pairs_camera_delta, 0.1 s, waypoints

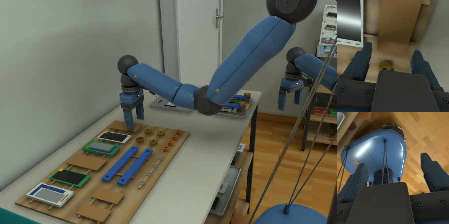R 546 -34 1312, 6 90 44, 86 -27 43, 94. L -128 36 1128, 6 90 44, 40 -43 81, 71. Base. Camera 567, -6 -90 -44

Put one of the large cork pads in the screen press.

R: position x=+0 y=+0 z=+0 | L: position x=+0 y=+18 z=+9 rotation rx=-0.1 ry=+0.2 rz=+0.4 | base forward=+0 left=+0 turn_left=+0.0
